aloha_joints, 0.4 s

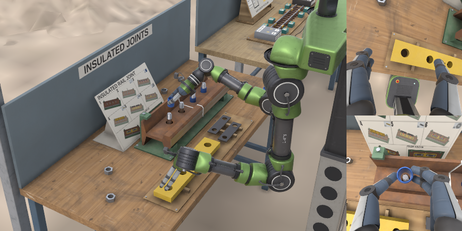R joints 0 20 90 47 -80 70, 712 -122 213, 65 11 -75, 17 -99 0, 26, tips 0 -21 145, 12 22 147, -12 22 146. L joints 30 -10 118 58 -97 74, 468 285 155, 49 -10 -86, 14 -97 20, 126, tips 0 75 145, 12 -74 147, -12 -74 147. Torso joints 704. Base. Camera -326 1613 1415, 43 -73 -54, -86 -51 0
[0.529, -0.179, 2.067, 1.015, -1.686, 1.287, 1.00, 0.000, 0.075, 0.145, 0.012, -0.074, 0.147, -0.012, -0.074, 0.147, -0.008, 0.346, 1.578, 0.812, -1.400, 1.215, 0.21, 0.000, -0.021, 0.145, 0.012, 0.022, 0.147, -0.012, 0.022, 0.146, 0.704, 0.000, 0.000, 0.000]

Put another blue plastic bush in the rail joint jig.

[0.529, -0.180, 2.067, 1.015, -1.686, 1.287, 1.00, 0.000, 0.075, 0.145, 0.012, -0.074, 0.147, -0.012, -0.074, 0.147, -0.017, 0.367, 1.498, 0.798, -1.373, 1.192, 0.09, 0.000, -0.013, 0.143, 0.012, 0.014, 0.145, -0.012, 0.016, 0.144, 0.704, 0.000, 0.000, 0.000]
